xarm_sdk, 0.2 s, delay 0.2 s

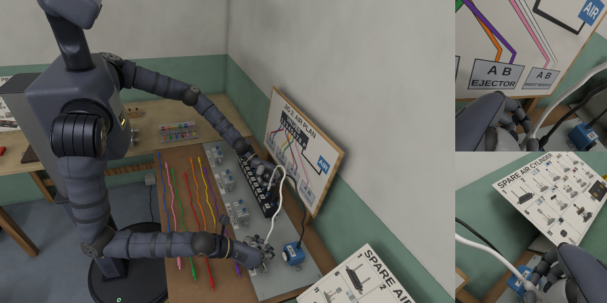R 551 -384 114, 80 44 -41, 49 -87 0, 0, tips 18 35 106, 19 55 108, 7 45 63, -10 43 56, -22 42 51. L 642 -160 124, -11 -87 -48, -99 13 0, 1, tips 19 -35 106, 19 -56 107, 6 -46 62, -10 -43 55, -22 -42 51. Base. Camera 304 -762 843, 19 75 -63, 98 -21 4
right.set_servo_cartesian([550.7, -383.6, 114.0, 179.9, -65.7, 29.3])
right.set_gripper_position(1)
right.move_thumb(17.6, 35.2, 105.8)
right.move_index(18.7, 55.2, 108.3)
right.move_middle(6.7, 45.3, 62.8)
right.move_ring(-10.2, 43.3, 55.6)
right.move_little(-22.3, 41.7, 50.9)
left.set_servo_cartesian([642.2, -159.7, 124.2, -179.4, -61.6, -98.1])
left.set_gripper_position(8)
left.move_thumb(18.5, -35.1, 105.6)
left.move_index(19.2, -56.4, 107.4)
left.move_middle(6.1, -45.6, 62.1)
left.move_ring(-10.0, -43.4, 55.0)
left.move_little(-22.1, -42.0, 50.5)
base.move(0.0, 0.0, 0.0)

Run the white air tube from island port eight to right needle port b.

right.set_servo_cartesian([551.3, -383.9, 94.9, 176.8, -72.6, 32.3])
right.set_gripper_position(5)
right.move_thumb(20.6, 54.2, 94.8)
right.move_index(22.5, 36.4, 94.5)
right.move_middle(6.7, 45.4, 62.9)
right.move_ring(-10.4, 42.7, 56.2)
right.move_little(-21.9, 41.7, 50.9)
left.set_servo_cartesian([643.4, -157.4, 106.4, -174.6, -60.8, -102.4])
left.set_gripper_position(0)
left.move_thumb(19.6, -42.6, 102.4)
left.move_index(20.6, -47.9, 101.8)
left.move_middle(6.1, -45.6, 62.0)
left.move_ring(-10.2, -42.8, 55.5)
left.move_little(-21.7, -42.0, 50.6)
